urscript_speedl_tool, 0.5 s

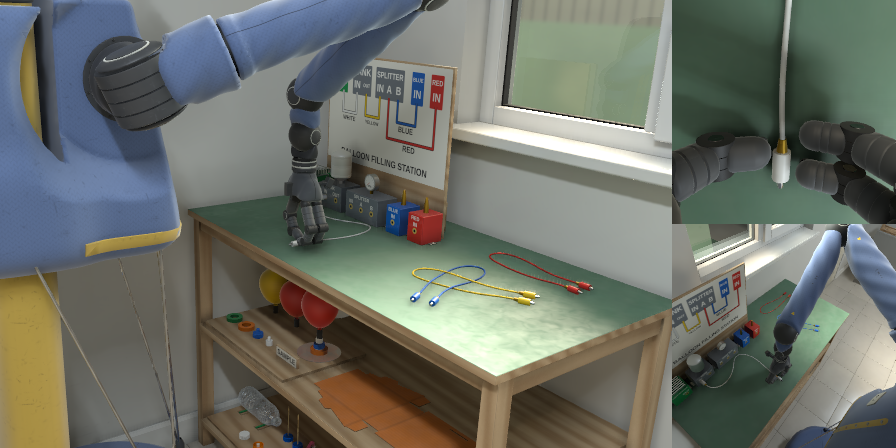R -62 561 1699, 0 100 -1, 53 0 -85, 18, tips 0 -21 159, 15 20 160, -15 20 160. Base. Camera 571, 1 29 96, 100 -4 0

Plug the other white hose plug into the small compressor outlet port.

speedl(in_tool([-0.002, -0.002, 0.009, 0.00, 0.00, 0.00]), a=5)
rq_move(250)
set_thumb([0.000, 0.008, 0.000])
set_index([0.000, -0.013, 0.000])
set_middle([0.000, -0.013, 0.000])
set_base([0.000, 0.000, 0.000])
